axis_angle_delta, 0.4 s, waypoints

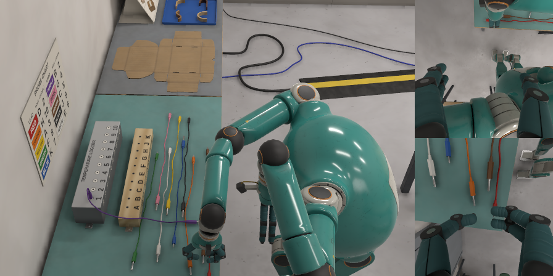R 397 257 83, 13 -7 -99, -99 -12 -12, 21, tips 0 -20 130, 12 19 131, -12 18 131. L 224 291 350, 0 0 -100, 0 -100 0, 126, tips 0 75 145, 12 -74 147, -12 -74 147. Base. Camera 349 1159 1449, 3 -73 -69, -100 -4 0

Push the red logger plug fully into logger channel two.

right position: -0.9 0.7 -2.7; rotation: 0.38 0.69 -0.62 9.9; thumb: 0.0 0.0 0.0; index: 0.0 0.1 0.0; middle: 0.0 0.0 0.0
left position: 0.0 0.0 0.0
base: 0.0 0.0 0.0
